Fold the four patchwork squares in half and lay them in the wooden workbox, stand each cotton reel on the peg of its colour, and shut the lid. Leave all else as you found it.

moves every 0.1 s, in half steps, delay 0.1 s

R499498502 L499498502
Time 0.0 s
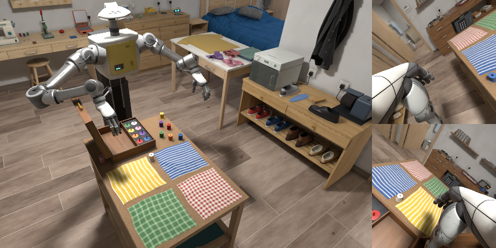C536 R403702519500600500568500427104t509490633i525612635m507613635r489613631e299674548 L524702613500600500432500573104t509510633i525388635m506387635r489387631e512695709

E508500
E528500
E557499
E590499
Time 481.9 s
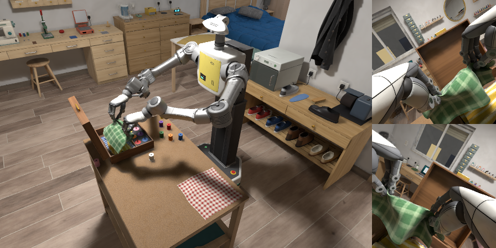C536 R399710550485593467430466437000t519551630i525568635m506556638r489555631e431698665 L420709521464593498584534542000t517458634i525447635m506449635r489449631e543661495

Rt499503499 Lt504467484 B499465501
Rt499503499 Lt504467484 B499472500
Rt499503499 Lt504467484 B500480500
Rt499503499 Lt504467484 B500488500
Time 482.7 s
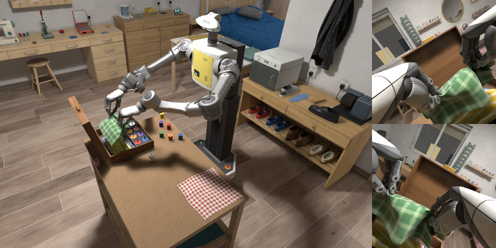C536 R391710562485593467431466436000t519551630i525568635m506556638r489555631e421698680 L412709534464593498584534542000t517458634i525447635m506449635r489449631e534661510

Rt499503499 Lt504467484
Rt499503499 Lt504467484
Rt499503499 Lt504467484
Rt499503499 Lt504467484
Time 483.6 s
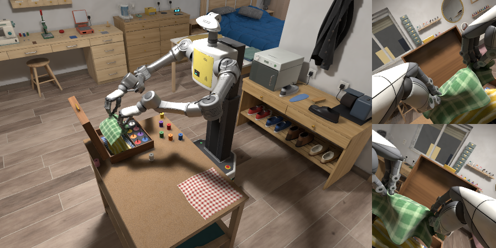C536 R391709562485593467431466436000t519551630i525568635m506556638r489555631e421698680 L412709534464593498584534542000t517458634i525447635m506449635r489449631e534661510

R491504503494502505500t499503499 L487504501495500507500t504467484
R486506503492502509500t499503499 L483508500495498511500t504467484
R482512502490504510500t499505498i498491497 L479512498494498513500t504467484
R478514500488504514500t499503499i498492498 L475514497491498516500t504467484
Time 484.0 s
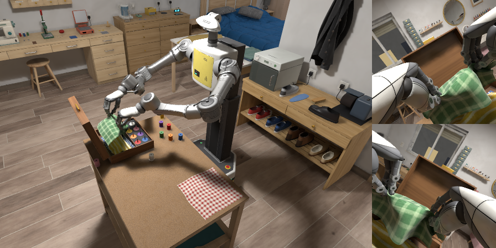C536 R388711562480591463431460439000t519551630i525568635m506556638r489555631e422700681 L409711533458591495582540542000t517458634i525447635m506449635r489449631e533665511

R476518500488504514500t499505498i499491497r500499500 L473516496491498516500t504467484
R476518500488504514500t499505498 L473518496491498516500t504467484
R477520499488504514500t499503499i499492498 L472520495491498516500t504467484
R476520496488502514500t500507497i498490497m500489494 L475522495491498516500t504467484
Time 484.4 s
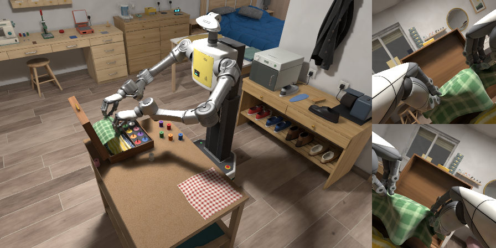C536 R382714562470585457434449445000t519551630i525567635m506556638r489554631e426706682 L402714532449585489576551540000t517458634i525447635m506449635r489449631e530675514

R477522494488502514500t500510496i498489496 L477524494491500516500t504467484
R477524494488502514500t500507497i499490497 L477524494491500516500t504467484e487548525
R477526494489502512500t500510496i498488496 L478524493493498514500t504467484e485544526
R477526494490502510500t500513495i498487496m499487493 L480526494494498513500t504467484e485546529
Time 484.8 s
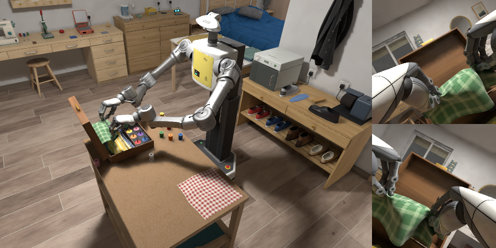C536 R378719560463579452438440449000t519552630i525568635m507556638r489554631e431712682 L397719530441579484571560537000t517458634i525447635m506449635r489449631e528685519

R482530495492502509500t501516493i498485495 L482528495495498511500t504467484e488544528
R486530495t500513494i498486495 L486530495496500509500t504467484e489538526
R491532496497500505500t499505498i499490497m499489494 L491532496t504467484
R492532497t499503499i499491498 L493534495t504467484
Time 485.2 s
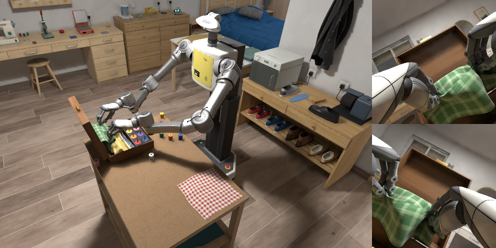C536 R373726558458574448441434453000t519552630i525568635m507557638r489554631e436718679 L392726528435574481566567535000t517458634i525447635m506449635r489449631e526693524

R497532498t499503499 L497530498t504467484
R497526501t499503499e511506488 L498528499t504467484
R499520502t499504499e507504490 L500522500t504467484
R502514501t499504499 L502512501t504467484
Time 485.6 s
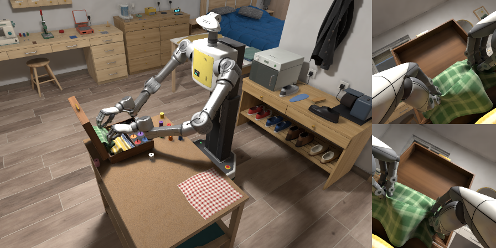C536 R372732557457573448442433453000t519552630i525567636m506556638r489554631e439720677 L391733528435574481566567535000t517458634i525447635m506449635r489449631e525698527

R502508501t499504499 L502506501t504467484
Rt499504499 Lt504467484
R501498503t499504499 Lt504467484
Rt499504499i498491497 Lt504467484
Rt499504499r500499500 Lt504467484
Rt499504499 Lt504467484
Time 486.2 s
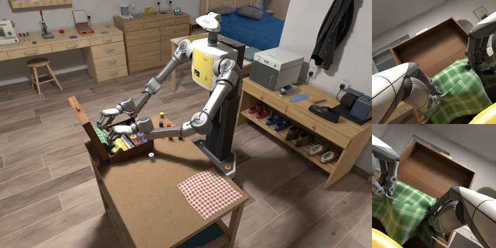C536 R371734557457573448442433454000t519552631i525568636m506557638r489553631e441721677 L391734528435574481565567535000t517458634i525447635m506449635r489449631e525700528

R502498501t499504498m500489494 L503498502t504467484
R503500502501500498500t499504498 L505500503t504467484
R507502505502500497500t499504498 L507502505501498498500t504467484
R508504506502500497500t499504499 L508506506502498497500t504467484
R512506508503500495500t499504499 L510508510502500494500t504467484
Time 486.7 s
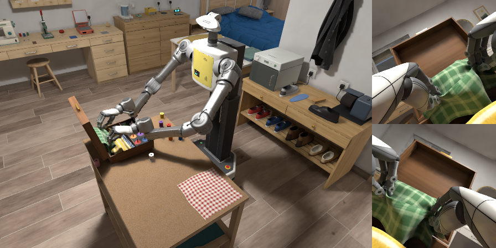C536 R372735558458574448441434453000t519552630i525567636m506557638r489553631e440721677 L392735528436574481566566536000t517458634i525447635m506449635r489449631e526700528

R515508510503500495500t499504499 L515510510502500494500t504467484
R517510511505500493500t499504498 L517508511503500495500t504467484
R518508512503500495500t499504498 L520508514503500495500t504467484e505494493
R520506514505500496500t499504499 L520506514502500494500t504467484
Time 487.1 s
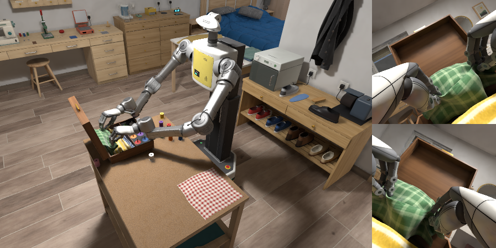C536 R374737559460577450439437452000t519552631i525568636m506557638r489553631e440721679 L394737530438577482568564537000t517458634i525447635m506449635r489449631e527700528

R521506515t499504499 L520506514502500494500t504467484
R521506515502500497500t499504499 L520506514502500497500t504467484
R520506514502500497500t499504498 L520504514502500497500t504467484
R520502514502500497500t499504498 L521502515t504467484
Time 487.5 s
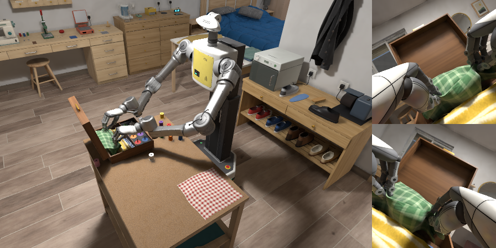C536 R379739562462579452437440450000t519552630i525568636m506557638r489553631e440722683 L398739532441579483570560539000t517458634i525447635m506449635r489449631e529699526

R520502514t499504499 L521502515502500497500t504467484
R521502515502500497500t499504499 L521504515t504467484
R521504515t499504499e497500512 L520502516501500498500t504467484
R521502515501500498500t499504499 L521502515499500497500t504467484
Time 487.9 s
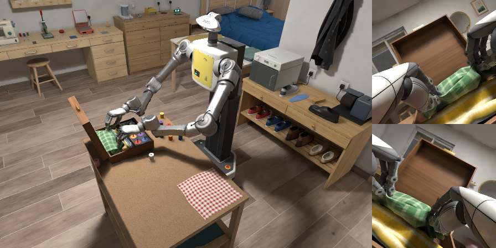C536 R383740565464581453436442449000t519552630i525567636m506557638r489553631e441724686 L403740535443581485571558539000t517458634i525447635m506449635r489449631e532699525

R521502515501500498500t499504499 L520502514t504467484e506496495
R520500514t499504499 L520502514501500498500t504467484
R517500514501500498500t499504498 L518500512t504467484
R517500511t499504498 L515500513501500498500t504467484
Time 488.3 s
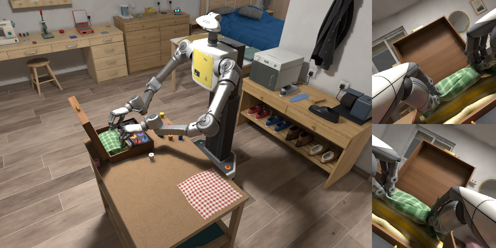C536 R387741567465581454436443449000t519552631i525568636m506557638r489553631e441725689 L406741538444581484572557539000t517458634i525447635m506449635r489449631e534699523

R513500509t499504499 L512498508t504467484
R508500506t499504499 L510498507t504467484
R505498503t499504499 Lt504467484
Rt499504499 Lt504467484
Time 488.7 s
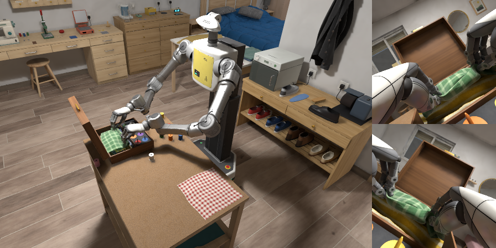C536 R390741569466582454435444449000t519552630i525568636m506557638r489553631e442726691 L409741540445582485572556540000t517458634i525447635m506449635r489449631e536700523

Rt499504499 Lt504467484
Rt499504498 Lt504467484
Rt499504498 Lt504467484
Rt499504498 Lt504467484
R502498504501500498500t499504499 L503498502501500498500t504467484
R502496504504500498500t499504499 L505496503t504467484
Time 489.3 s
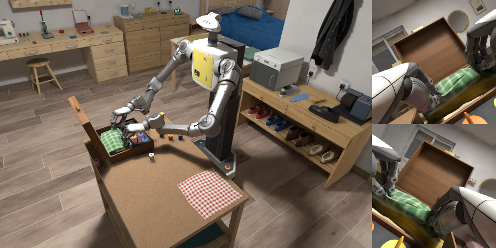C536 R390741569466582454435444448000t519552630i525567636m506556638r489553631e442726691 L409741540445582485573556540000t517458634i525447635m506449635r489449631e536700523

R505496503505500496500t499504499 L504494505502502497500t504467484
R507496505503500495500t499504499 L505494506503502495500t504467484
R508494506503500495500t499504499 L507496505505500493500t504467484
R508494506505500496500t499504499 L508496506503500495500t504467484
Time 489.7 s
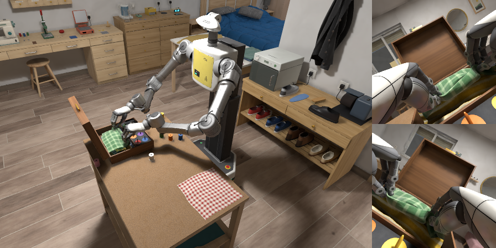C536 R391741570468584457433447447000t519552630i525568636m506557638r489553631e441724691 L410741541447584487574553541000t517458634i525447635m506449635r489449631e536698522

Rt499504498 L507496505503500495500t504467484
R505496503502500497500t499504498 L505496503t504467484
Rt499504499 Lt504467484
Rt499504499 Lt504467484
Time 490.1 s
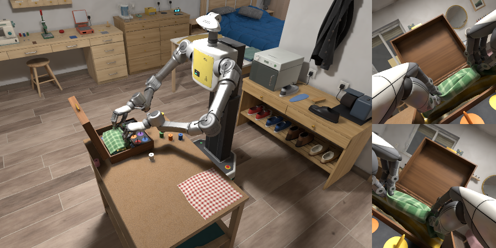C536 R392741571470586458432450446000t519552630i525567636m506557638r489553631e439723692 L411741541450586489576550542000t517458634i525447635m506449635r489449631e536697521

Rt499504499 Lt504467484
Rt499504499 Lt504467484
Rt499503499m500490495r500501500 Lt504468485i494519491m500509495r500499500
R499498502t498493502i500498499m500500497r500509501 L502498501498500499500t501482492i498507496m500498498r500490502
R499498502499500502500t495477504i500509500m500513499r500522502 Lt498506499i500485501m500482501r500474503
Rt494467504i500515500m500526500r500525501 Lt496523500i499472500m499471501r500474500
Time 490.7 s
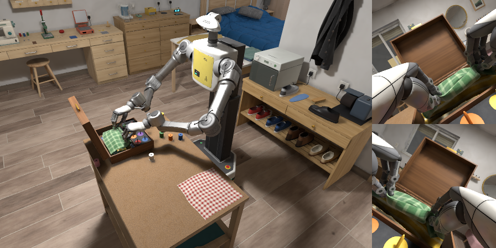C536 R392741571470586459432450446000t519552630i525568636m507557638r489553631e439723692 L411741541450586489576550542000t517458634i526447635m508449635r489448631e536696521

Rt495469502i500515500m500520499r500522499 Lt495528501i499475500m499477501r500482499
Rt497484500m500512498 Lt497520500i499481499m499485499r500492498
Rt499495500m500505498 Lt499507500i499493500m500493500r500494499
R502496501501500498500 L502496501m500496500
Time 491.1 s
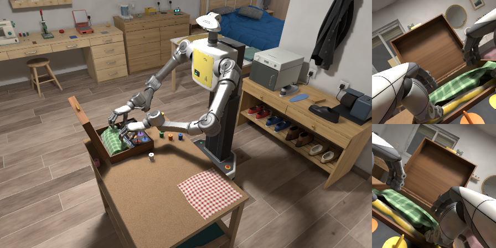C536 R391741571470586458433450446047t513518634i525583635m507580636r488583632e439723692 L411741541450586488576550541046t513481634i525419636m506420635r489420632e535696521

R502494501 L502492501501500498500r500497500
R502488501502500497500 L502488501502500497500
R503486502502500497500 L503486502502500494500e491478492
R505480503502500497500 L505482503e491476492
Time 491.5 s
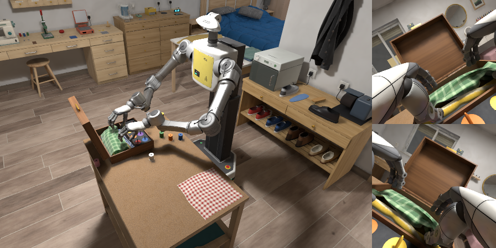C536 R391740571471586459432451446050t513518634i525584635m507583636r488584631e438722692 L411740541451586489577549542050t513483634i524416636m506417635r489416631e535695520

R507480505502500497500 L507480505502500497500
R508478506502500497500 L507480507
R508480506 L508480506502500497500
R507480505503500499500 L507480505
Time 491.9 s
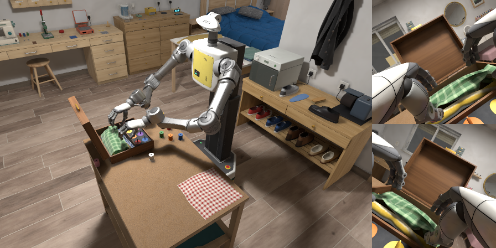C536 R393736571473588461431454445050t513518634i525584635m507583636r488584631e436720692 L412736542453588490578546542050t513483634i524416636m506416635r489416631e535691519

R505480506504500498500 L507480505499500497500
R505480506502500497500 L508480503499500497500
R504480508e487486501 L509478504502500497500
R506480509501500498500 L509480501
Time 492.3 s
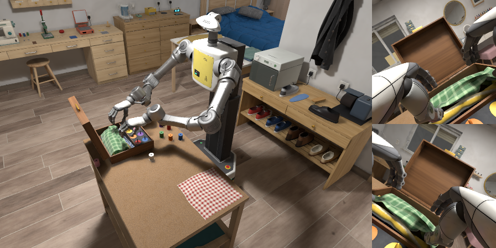C536 R393733572474589462430456444050t513518634i525584635m507583636r488584631e435719692 L413733542455589491579544543050t513483634i524416636m506416635r489416631e535688517

R506480509502500497500 L509480501501500498500
R503480509 L510482500501500498500
R503482509501500498500 L510480500502500497500
R503484509501500498500 L509482501
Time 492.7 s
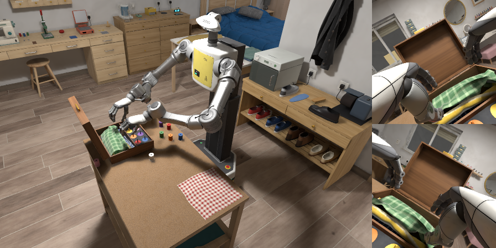C536 R394729574476590463429458444050t513518634i525584635m507583636r488584631e432716693 L415729542456590492579542543050t513483634i524416636m506416635r489416631e536685516

R503484507 L507484500
R501488506 L507490500
R502492504 L504492501e498488496
Le494490498
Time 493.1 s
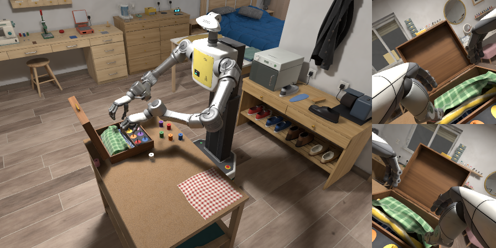C536 R395726575477590463429459443050t513518634i525584635m507583636r488584631e431715694 L417726542458590493580541544050t513483634i524416636m506416635r489416631e537683514

hold
hold
R502496504501500498500t500501500i500499500r500499500 L503498502
R507492505t500498500i500503500m500503500r500503500 L507492505499500497500t500503500i500497500m500496500r500496500
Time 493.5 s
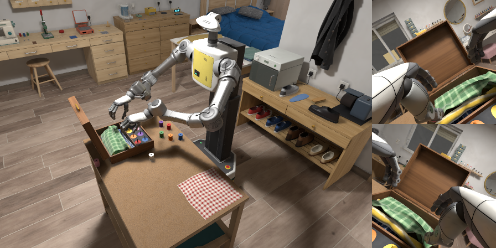C536 R395726576477590464429459443050t513518634i525584635m507583636r488584631e431715694 L417726542458590493580541544050t513483634i524416636m506416635r489416631e536682514

R510486507504502498500t499494500i500506500m500507500r500506500 L510488507501500496500t499506500i500493500m500493500r500493500
R517482511505502496500t499491500i500509500m500509500r500509500 L517480511502498494500t498509500i500490500m500490500r500490500
R521476515506502495500t498489500i500510500m500510500r500510500 L521476515503498492500t498511500i500489500m500489500r500489500
R528472516507504493500t498489499i500511500m500511500r500511500 L525470520504498491500t498511500i500489500m500489500r500489500
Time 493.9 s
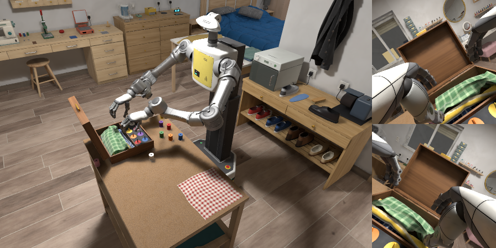C536 R397723577479592466427462443064t512511634i525591635m507591636r488592631e430714694 L419723544461592493581538545066t512490634i524408636m506408635r489407632e536680513

R532470520510504492500t498489499i500511500m500511500r500511500 L530470523505496489500t498511500i500489500m500489500r500489500
R537476523511504491500t498489500i500511500m500511500r500511500e488484492 L536478525505496486500t498511500i500489500m500489500r500489500
R541484525510504490500t498489500i500507501m500511500r500510500e491488496 L540486527506496485500t499510500i500492500m500490500r500491500
R542492527511504488500i500504501r500507500 L538492529507496486500i500495499
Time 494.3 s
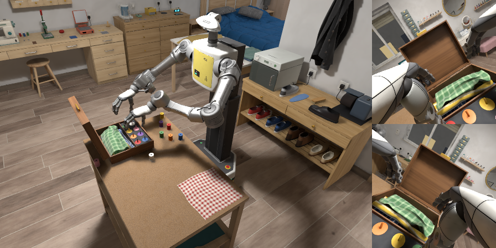C536 R404718582483595473423470443093t510496634i525606636m507605636r488606632e428712693 L426719548469595496583529548096t509505634i525392636m506393636r489393632e537674512

R542498527511504488500i500503500 L540496530506496487500
R544498525511504488500 L540498530506496487500e497484498
R542498527510504490500 L540496530506496487500
R542496527510502490500 L539496532506496487500
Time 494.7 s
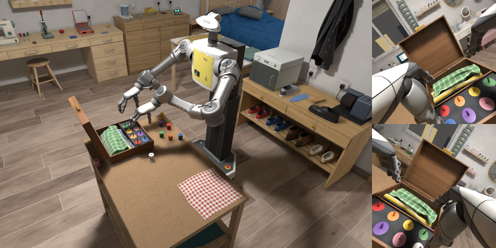C536 R413718587491598480420481444103t509492634i525610636m507611636r488611632e428712692 L435718554477597500583519552101t509508633i524394637m506389636r489389632e537671511

R541498525510502490500 L540498530506498487500
R537498523510502490500 L535498526506498487500
R532498520508502491500 L529498522505498489500
R524498514505502493500 L522498517503498492500
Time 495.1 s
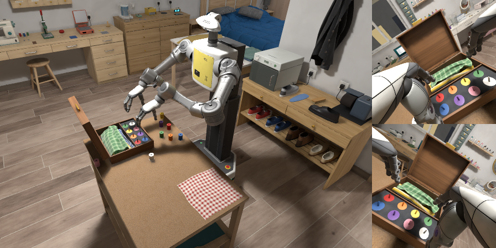C536 R421718592498599486418490444103t509492633i525610636m507611636r488611632e430713691 L443718560486599504583510554101t509508633i524394637m506389636r489389632e537670510

R517498511503502495500 L517498514502498494500
R510498507
hold
hold
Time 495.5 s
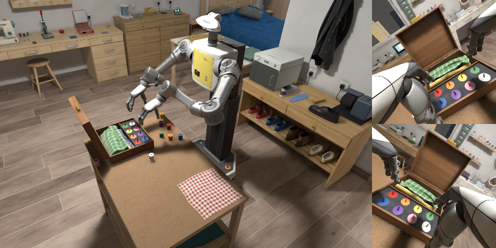C536 R424718594500599488417494445103t509492633i525610636m507611636r488611632e430713690 L446718562489599505583507555101t509508633i524394637m506389636r489389632e536669511

hold
B500502500
L503498502 B499506500
B499513500
B498521499
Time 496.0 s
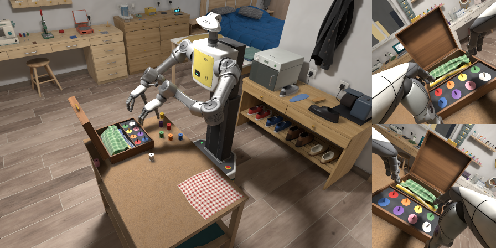C536 R425718594500599488417494445103t509492633i525610636m507611636r488611632e431713689 L446718562489599505583506555101t509508633i524394637m506389636r489389632e537669510

B497529499
B496536499
B496543500
B495549499
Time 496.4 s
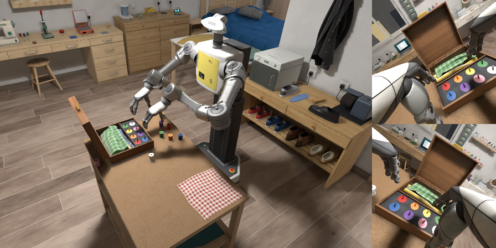C536 R433718583500599488417494445103t509492633i525610636m507611636r488611632e438713681 L455718551489599505583506555101t509508633i524394637m506389636r489389632e544669501

B495554499
B494558499
B494563499
B493567499
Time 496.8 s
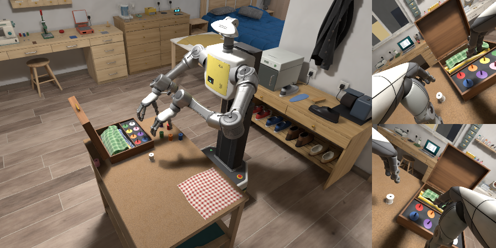C536 R448718566500599488416494445103t509492633i525610636m507611636r488611632e452713664 L469718534489599505583506555101t509508633i524394637m506389636r489389632e557669484

B493570499
B493572499
B493574498
B493575498
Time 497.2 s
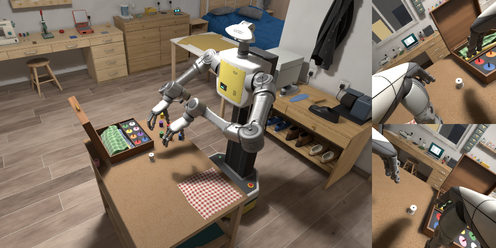C536 R467718543500599488416494446103t509492633i525610636m507611636r488611632e471713642 L488718511489599505584506554101t509508633i524394637m506389636r489389632e575669462

B493574499
B493574499
B493572499
B493570498
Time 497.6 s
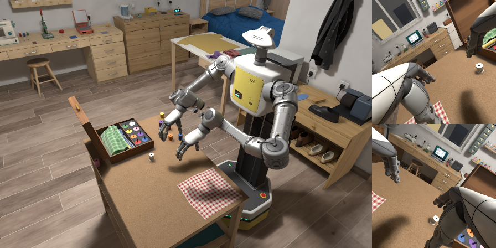C536 R486718519500599488416494446103t509492633i525610636m507611636r488611632e491713618 L507718487489599505584506554101t509508633i524394637m506389636r489389632e594669437

B493567499
B493564499
B494559499
B495553499
